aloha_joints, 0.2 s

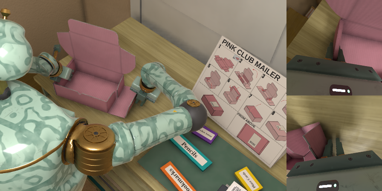R joints 79 39 -97 89 107 -71 70, 492 -162 16, 1 27 -96, -4 -96 -27, 12. L joints 50 42 -71 113 53 -94 97, 492 180 28, 55 2 -84, 1 -100 -1, 9. Torso joints 383. Base. Camera -289 -522 1118, 58 25 -78, 41 -91 0
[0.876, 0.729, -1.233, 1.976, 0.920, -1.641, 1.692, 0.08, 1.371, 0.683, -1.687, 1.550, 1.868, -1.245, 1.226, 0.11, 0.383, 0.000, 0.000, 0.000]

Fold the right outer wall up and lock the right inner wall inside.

[0.873, 0.717, -1.243, 1.965, 0.903, -1.650, 1.694, 0.00, 1.394, 0.636, -1.716, 1.552, 1.836, -1.276, 1.307, 0.11, 0.383, 0.000, 0.000, 0.000]
